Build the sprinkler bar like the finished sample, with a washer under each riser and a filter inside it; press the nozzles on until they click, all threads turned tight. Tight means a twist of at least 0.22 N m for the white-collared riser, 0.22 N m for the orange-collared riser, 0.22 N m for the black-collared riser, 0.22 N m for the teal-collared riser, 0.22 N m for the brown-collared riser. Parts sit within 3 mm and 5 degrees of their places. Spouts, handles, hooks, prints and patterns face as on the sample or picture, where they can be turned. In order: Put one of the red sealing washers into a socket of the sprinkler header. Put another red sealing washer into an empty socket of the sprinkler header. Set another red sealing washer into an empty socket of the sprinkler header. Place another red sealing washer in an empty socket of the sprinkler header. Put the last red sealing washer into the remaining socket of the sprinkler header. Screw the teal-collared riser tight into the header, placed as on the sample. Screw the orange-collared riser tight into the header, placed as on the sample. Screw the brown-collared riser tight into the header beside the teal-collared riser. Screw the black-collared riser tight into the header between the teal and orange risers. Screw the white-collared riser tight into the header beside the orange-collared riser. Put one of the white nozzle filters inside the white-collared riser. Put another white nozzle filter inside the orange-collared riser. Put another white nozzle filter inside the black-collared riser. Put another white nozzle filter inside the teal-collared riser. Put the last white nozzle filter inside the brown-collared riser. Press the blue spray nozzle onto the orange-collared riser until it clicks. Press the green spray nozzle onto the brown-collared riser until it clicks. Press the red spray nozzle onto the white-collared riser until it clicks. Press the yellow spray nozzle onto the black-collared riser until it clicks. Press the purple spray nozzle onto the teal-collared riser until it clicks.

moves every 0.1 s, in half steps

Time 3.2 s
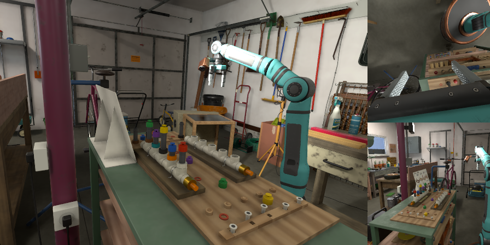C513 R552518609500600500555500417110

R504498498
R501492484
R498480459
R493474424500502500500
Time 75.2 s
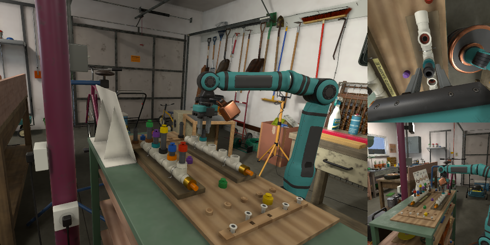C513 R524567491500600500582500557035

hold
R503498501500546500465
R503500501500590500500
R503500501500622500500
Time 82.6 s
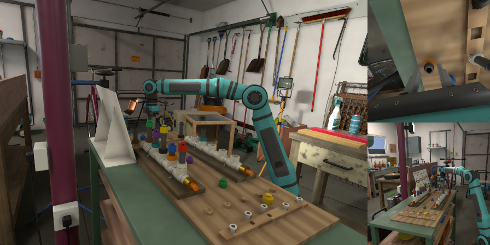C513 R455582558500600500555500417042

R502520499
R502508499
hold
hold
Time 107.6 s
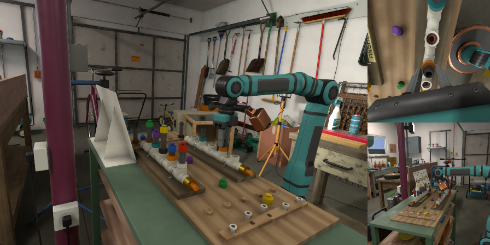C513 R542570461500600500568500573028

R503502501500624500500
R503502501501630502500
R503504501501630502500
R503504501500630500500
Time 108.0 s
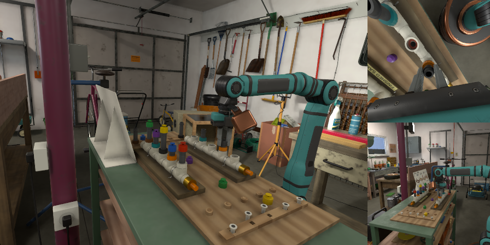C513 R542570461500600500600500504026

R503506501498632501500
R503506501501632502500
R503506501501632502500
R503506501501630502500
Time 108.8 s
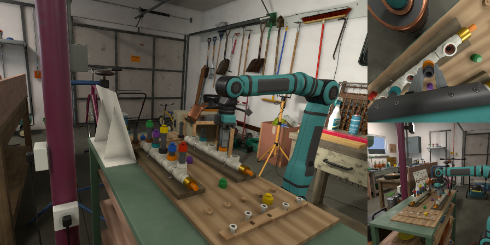C513 R542570461500600500507500400026

R503506501502632499500
R503506501502630499500
R503506501502630499500
R503506501502626499500
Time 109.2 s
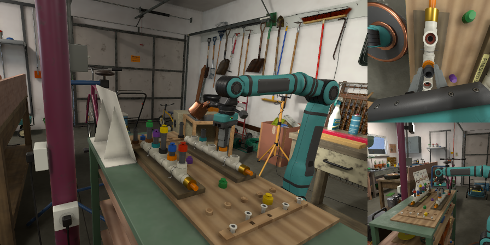C513 R542570461500600500425500434026

R503506501502604499500
R503506501500574500500
R503506501500540500500
hold
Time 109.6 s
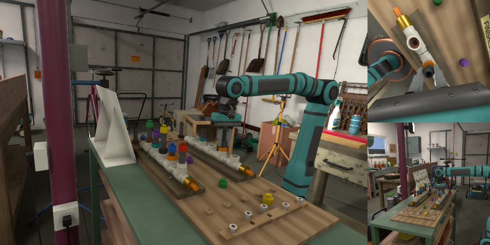C513 R542570461499600500402499479026

hold
hold
R503498501500500500500
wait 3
R503498501500500500516
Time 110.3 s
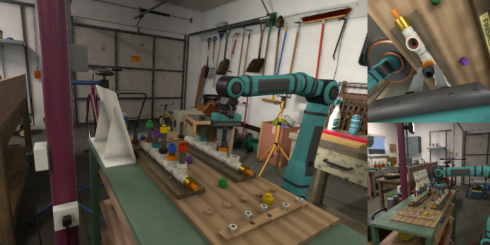C513 R542570461499600500402499481026

hold
hold
hold
R500496500
R501476502
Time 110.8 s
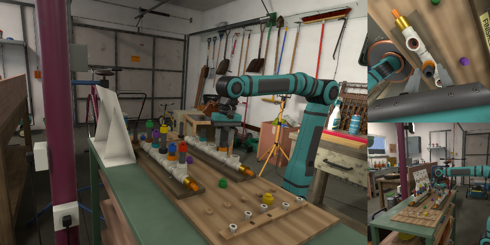C513 R542570461499600500402499481042

R501450502500498500500
R485426511500478500500
R464414522500450500500
R433424536500422500500
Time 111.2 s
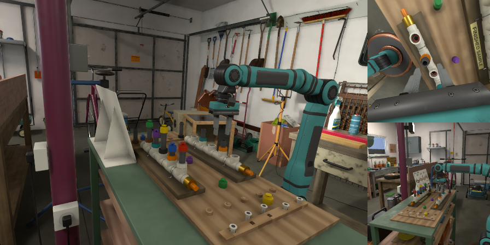C513 R538557463500600500407499463042

R410442549500402500500
R399466554500394500500
R398480557500390500500
R402488555500388500500
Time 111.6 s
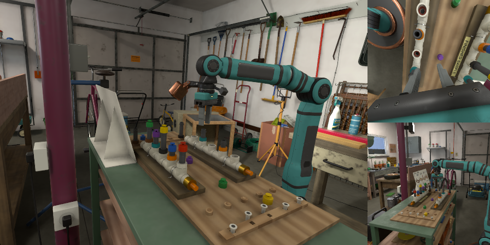C513 R520551472500600499449500414042

R404492554501386502500
R408498552501386502500
R409500552501384502500
R411502551500384500500
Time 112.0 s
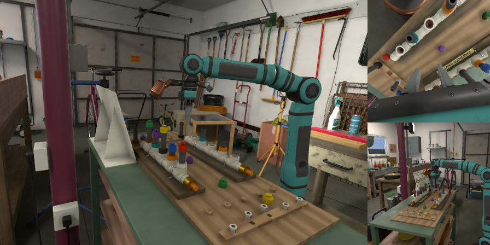C513 R503551481500600500519500402042

R410506549500380500500
R408508550498380501500
R408510550498378501500
R408510550500378500500
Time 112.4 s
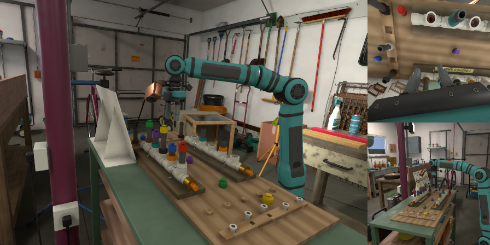C513 R486553490501600499581499441042

R407512551501378502500
R405514551501378502500
R402516555500378500500
R398520555500380500500
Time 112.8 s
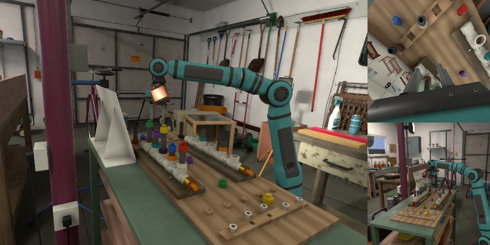C513 R471555498500600500600500504042

R394524557500382500500
R396526556501390502500
R404528554501404502500
R419530545503422501500
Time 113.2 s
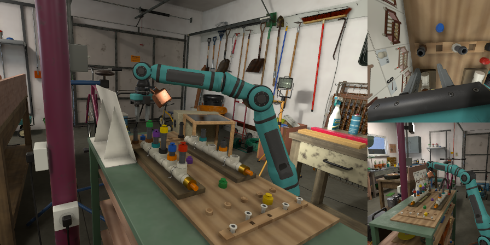C513 R449561509500600499570501572042

R442528532502446499500
R466522518502466499500
R488514508
R499506503
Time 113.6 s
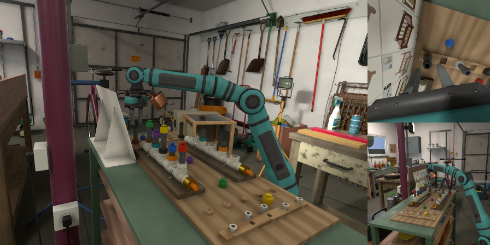C513 R443565513501600500554500584042

R502502499
R502500499
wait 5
R504496498
hold
hold
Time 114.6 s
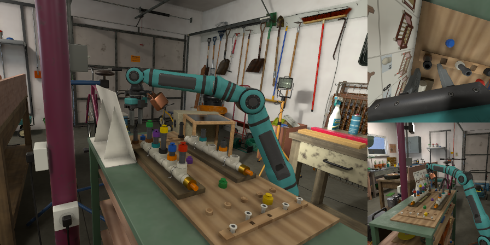C513 R443566513501600500554499584042

hold
R502514495
R501532493
R501544493
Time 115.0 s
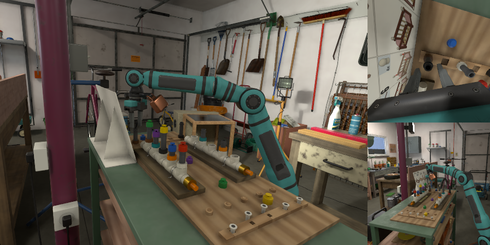C513 R443570512501600500554499584042

R502540495
R503530496
R504520498
hold
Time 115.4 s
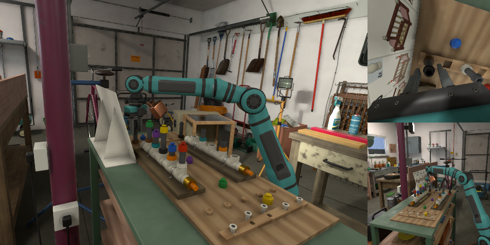C513 R443575512501600500554499584042

hold
hold
R504496498498500501460
R504496498498500501460
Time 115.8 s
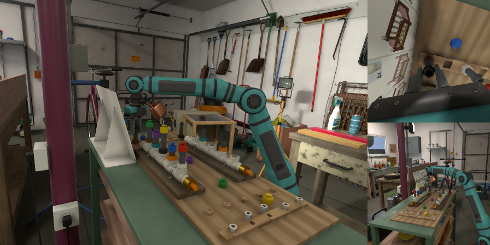C513 R443576511500600500554500584026

R503496501500500500471
hold
R502494499
R504472498
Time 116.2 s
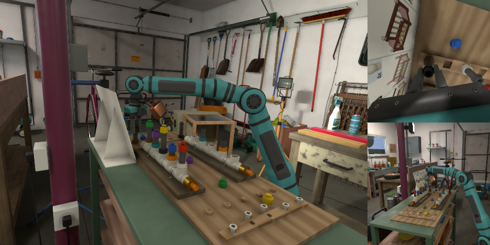C513 R443575512501600500554500584025

R508446498
R526424499501496502500
R551418496500494500500
R581422493500490500500
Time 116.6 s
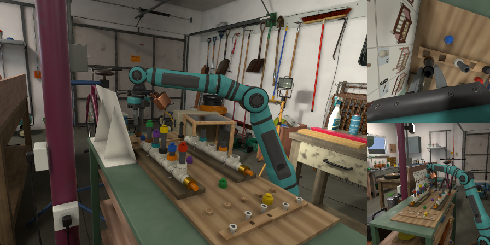C513 R448563511500600500552500585025

R601434490500488500500
R615446490500486500500
R621454489500486500500
R624462490500484500500
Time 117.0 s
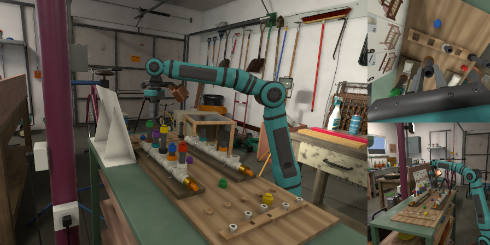C513 R468554510500600500544500590025

R623466489500484500500
R625470489500484500500
R627474489500484500500
R627480489500484500500
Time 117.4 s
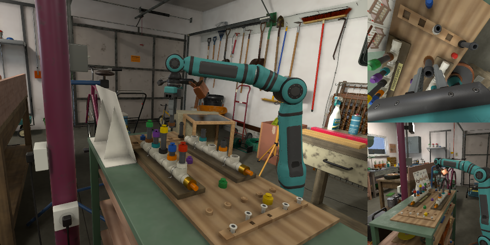C513 R490549508499600500535500594025

R625484489500484500500
R619490490499488498500
R608496491499490498500
R582506492
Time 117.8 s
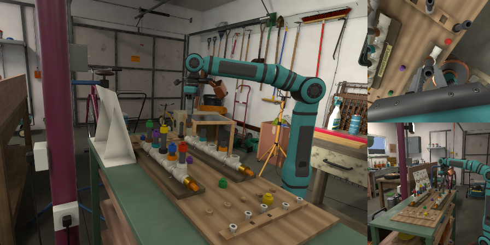C513 R511548506500600500527500596025

R555512494500494500500
R530514497
R513510499
R504506500
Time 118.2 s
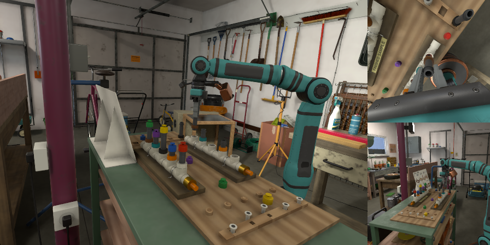C513 R515551506500600500525500597025

hold
hold
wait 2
R504512500
R506524499
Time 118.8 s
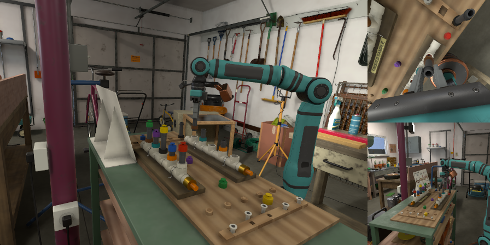C513 R516552506500600500526500597025

R506532499
R504530500
R504526500
R504520500
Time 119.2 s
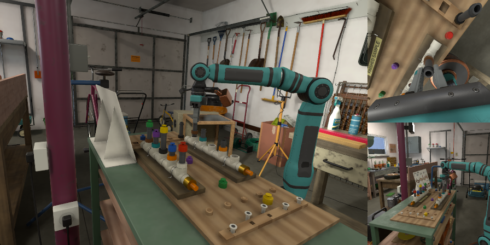C513 R516558506500600500526500597025

R502514499
R502508499
hold
hold
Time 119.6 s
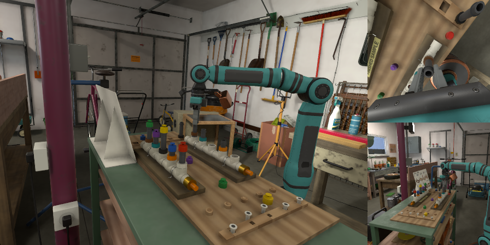C513 R516560506500600500526500597025

R504502498500546500500
R504500498500590500500
R504500498500622500500
R504500498500630500500
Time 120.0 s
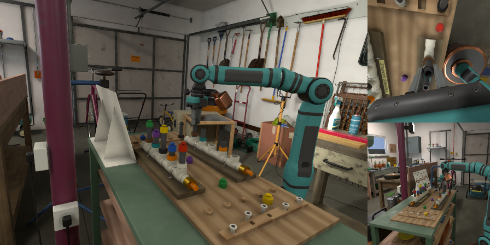C513 R516560506500600500571500570025

R502500499500632500500
R502500499498632501500
R502500499498632501500
R502500499498632501500
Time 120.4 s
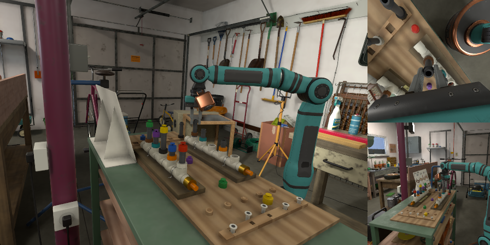C513 R515560506500600500600500496025

R502500499500632500500
R502498499500632500500
R503500501498632501500
R504500500498632501500
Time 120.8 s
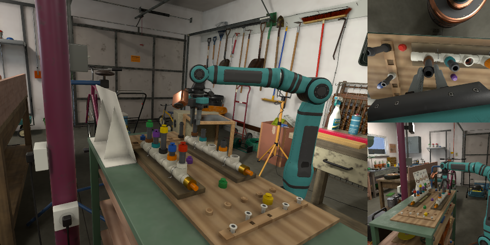C513 R515560506500600500565500424025

R504500500500632500500
R504500500500632500500
R504498500500632500500
R504498500500632500500
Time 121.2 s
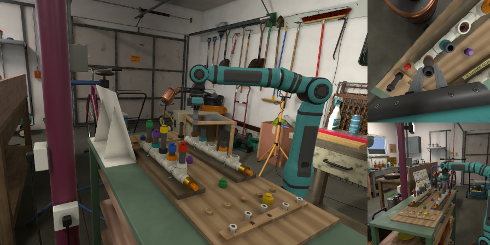C513 R515560506500600500489500401025

R504498500500632500500
R504500500500632500500
R504500500500632500500
R506498499500632500500
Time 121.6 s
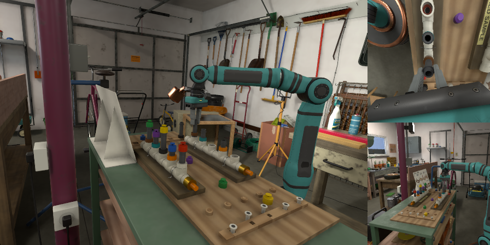C513 R515560506500600500420500440025

R506500499500632500500
R505500497500632500500
R505500497500632500500
R505500497500630500500
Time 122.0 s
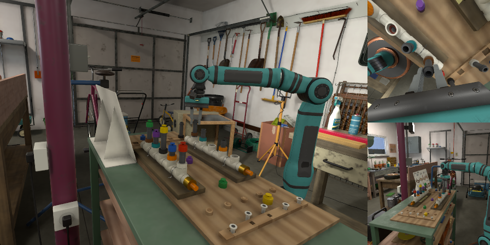C513 R515560506500600500402500518025

R505500497500630500500
R505500497500632500500
R505500497500632500500
R504498498500624500500
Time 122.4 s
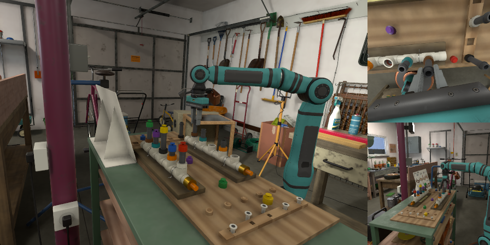C513 R516560506500600500445500584025

R504498498500586500500
R504498498500544500500
hold
hold
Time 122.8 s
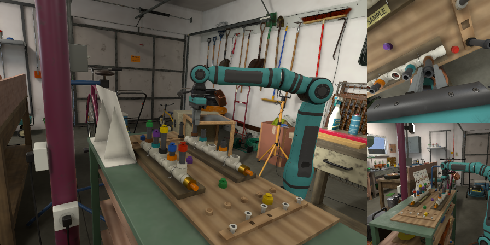C513 R516560506500600500471500596025

hold
R502498499500454500510
R502498499500410500500
R502498499500378500500
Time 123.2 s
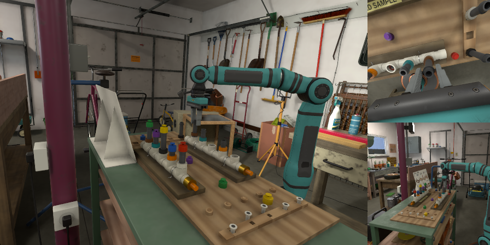C513 R516560506500600500441500581035

R502498499500370500500
R502498499500370500500
R502496499500370500500
R502496499501370502500
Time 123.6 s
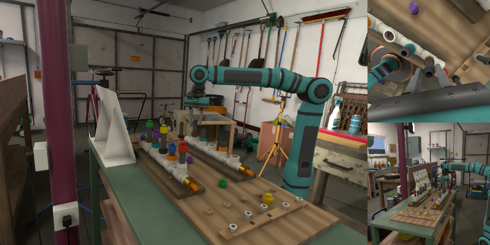C513 R516560506501600500401501512035

R502496499501370502500
R504498498499370503500
R504498498500370500500
R503498501500370500500
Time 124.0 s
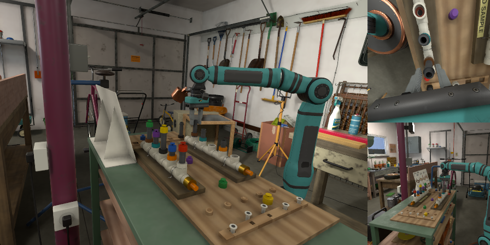C513 R516560506500600500417500444035

R503498501500370500500
R503498501498370501500
R503498501498370501500
R502496499498370501500
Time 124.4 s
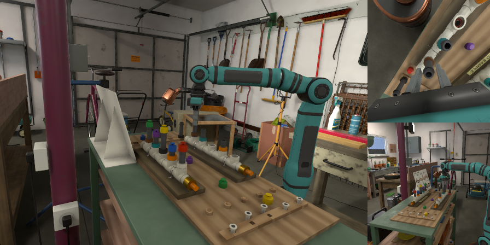C513 R516560506500600500494500400035

R502498499500370500500
R504498498500370500500
R504498500498370501500
R503496501498370501500
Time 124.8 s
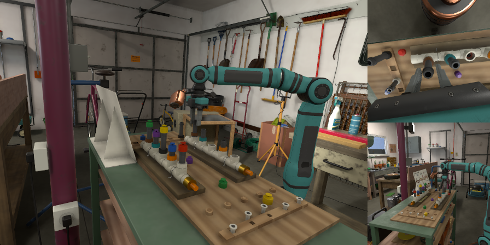C513 R516560506500600500568500427035

R503496501500370500500
R502498499500370500500
R502498499500370500500
R502498499500370500500
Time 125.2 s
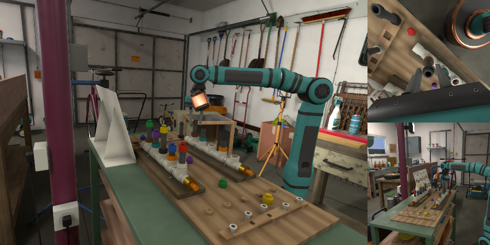C513 R516560506499600500600501500035

R503498501500376500500
R503498501499414498500
R503498501499458498500
hold
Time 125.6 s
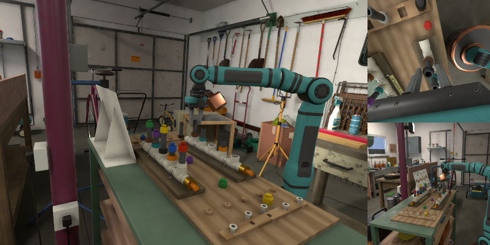C513 R515560506500600499589500546035

hold
hold
R504498498500546500485
R502498499500590500500
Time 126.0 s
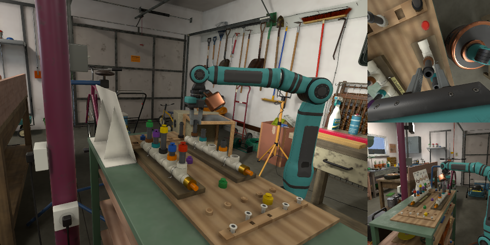C513 R516560506500600500594500533026

R502498499500622500500
R504498500501630502500
R504498500501632502500
R504498500500630500492
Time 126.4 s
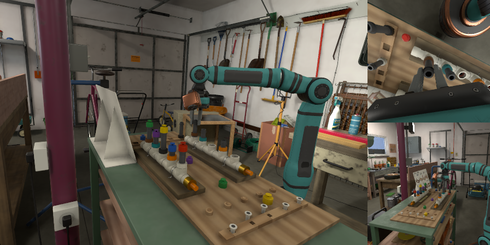C513 R515560506500600500593500464026

R504498500500630500500
R504498500500630500500
R504498500500630500500
R504498500500630500500
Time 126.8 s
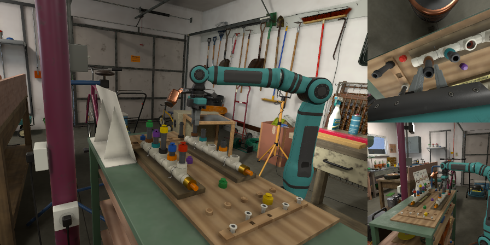C513 R515560506500600500529500404025

R504498500500630500500
R505498497500632500500
R505498497500632500500
R505498497500630500500
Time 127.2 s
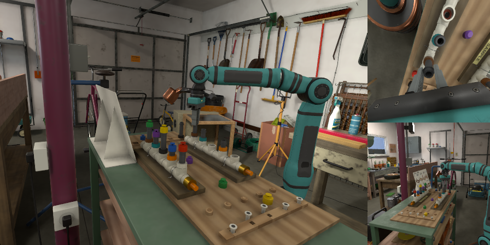C513 R515560506500600500449500414025

R505498497500630500500
R505498497500630500500
R504498498500630500500
R504498498500630500500
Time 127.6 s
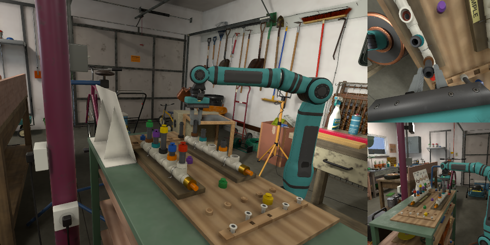C513 R515560506500600500403500478025

R504498498500630500500
R504498498500630500500
R504498498500630500500
R504498498500630500500
